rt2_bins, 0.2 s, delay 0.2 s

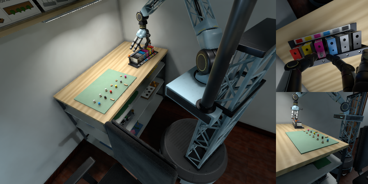R 791 -100 935, -1 5 -100, 11 99 5, 25, tips 0 -25 176, 30 123 159, 0 23 178, -30 122 159. Base. Camera -237 684 1606, 60 -38 -70, -61 -79 -9

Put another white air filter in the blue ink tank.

0 117 160 127 128 128 128 214 128 128 128 128 129 128 128 128 128 128 128 128 128 128 128
